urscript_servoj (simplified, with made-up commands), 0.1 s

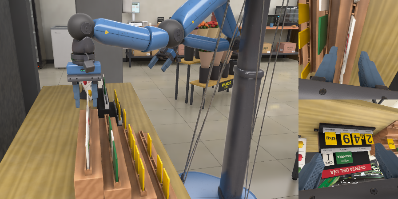R joints 1 -35 135 35 -65 -47, 345 -105 1058, 55 51 -66, -66 75 2, 94. L joints 34 48 54 0 -102 -113, 585 562 1096, 0 0 -100, 98 20 0, 40. Torso joints 840. Base. Camera 401 1322 1383, -1 -94 -34, -100 1 2
right: servoj([0.0240, -0.6130, 2.3553, 0.6193, -1.1348, -0.8274])
right: rq_move(0)
left: servoj([0.6013, 0.8349, 0.9510, -0.0004, -1.7846, -1.9722])
left: rq_move(146)
set_torso([0.840])
set_base([0.000, 0.000, 0.0000])

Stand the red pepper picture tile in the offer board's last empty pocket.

left: servoj([0.6006, 0.8332, 0.9263, -0.0008, -1.7579, -1.9672])
set_base([0.000, 0.000, 0.0001])
